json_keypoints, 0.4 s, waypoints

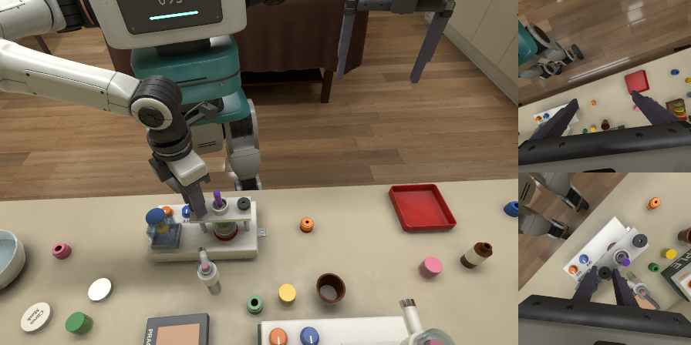R 445 -41 162, 0 0 -100, 90 43 0, 38. L 379 361 362, 0 0 -100, 40 92 0, 128. Base. Camera 819 29 663, -64 13 -76, 24 97 -4
{"right": {"points": [444.7, -40.9, 282.1, 419.0, -53.3, 162.1, 471.0, -28.4, 162.2]}, "left": {"points": [378.4, 360.9, 481.6, 408.0, 428.9, 361.7, 349.4, 292.9, 361.5]}, "base": [0.0, 0.0, 0.000]}

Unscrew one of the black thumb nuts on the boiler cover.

{"right": {"points": [445.5, -40.4, 281.8, 419.7, -28.3, 161.8, 471.5, -53.4, 161.9]}, "left": {"points": [378.5, 361.7, 480.4, 407.7, 428.6, 359.8, 349.8, 292.4, 361.1]}, "base": [-0.5, 0.1, 0.000]}
